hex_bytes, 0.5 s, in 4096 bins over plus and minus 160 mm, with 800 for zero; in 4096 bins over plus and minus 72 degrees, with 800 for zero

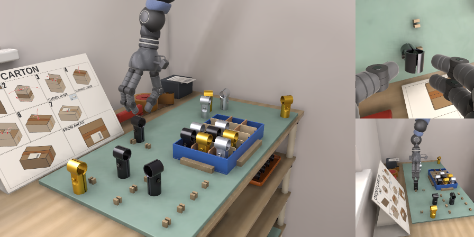R -119 342 948, -17 97 -17, -69 -24 -69, 42, tips 0 -33 176, 15 32 178, -15 32 178. Base. Camera 470, 0 38 93, 100 1 0

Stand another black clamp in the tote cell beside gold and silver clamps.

7F57FF9778018057F3C2980081C8018007EE8018007E9809800800800
